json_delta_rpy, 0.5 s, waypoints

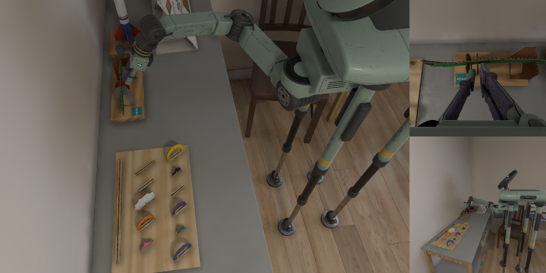R 803 -201 150, 50 1 -87, 0 -100 -1, 10. Base. Camera 596 688 1065, -4 -55 -84, -99 11 -2

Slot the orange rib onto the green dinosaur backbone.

{"arm": {"position": {"x": -2.6, "y": 31.7, "z": 59.6}, "rotation": {"roll": 0.0, "pitch": 0.1, "yaw": 0.2}, "grip": 0.20}, "base": {"forward": -0.1, "left": 0.0, "turn_left": 0.0}}
